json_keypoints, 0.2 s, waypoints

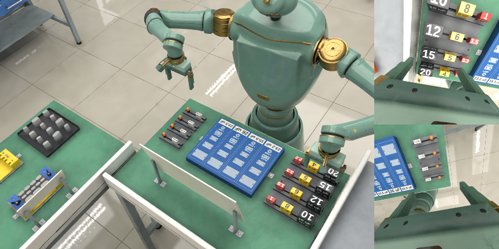R 374 -287 247, 1 -1 -100, -4 -100 1, 110. L 434 380 144, 1 0 -100, -6 -100 0, 110. Base. Camera 1229 506 1333, -47 -44 -76, -57 81 -12
{"right": {"points": [373.3, -286.6, 366.6, 377.0, -222.5, 246.1, 371.8, -352.4, 247.0]}, "left": {"points": [432.6, 380.3, 263.6, 430.2, 315.0, 143.8, 437.4, 444.8, 143.4]}, "base": [0.0, 0.0, 0.000]}

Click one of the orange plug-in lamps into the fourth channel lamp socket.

{"right": {"points": [369.6, -288.7, 337.3, 373.0, -224.0, 217.2, 368.3, -353.9, 217.4]}, "left": {"points": [444.0, 384.4, 256.4, 439.9, 318.6, 136.9, 448.9, 448.3, 135.9]}, "base": [-0.2, -0.4, 0.000]}
